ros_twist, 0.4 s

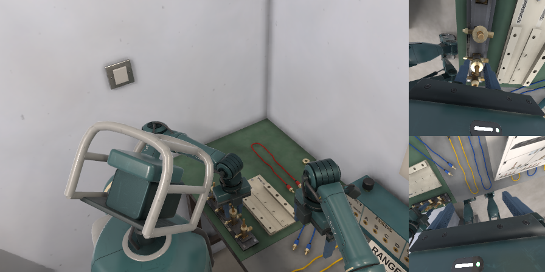R 413 -51 267, 0 0 -100, 0 -100 0, 110. L 335 245 75, 1 1 -100, 100 -5 1, 33. Base. Camera -5 -517 1096, 26 73 -64, 92 -39 -8

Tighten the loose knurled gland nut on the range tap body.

right_twist: {linear: {x: 0.000, y: 0.000, z: 0.000}, angular: {x: 0.00, y: 0.00, z: 0.00}}
right_gripper: {position: 0.110}
left_twist: {linear: {x: 0.000, y: 0.001, z: -0.001}, angular: {x: -0.03, y: -0.02, z: 2.06}}
left_gripper: {position: 0.033}
cmd_vel: {linear: {x: 0.000, y: 0.000}, angular: {z: 0.000}}
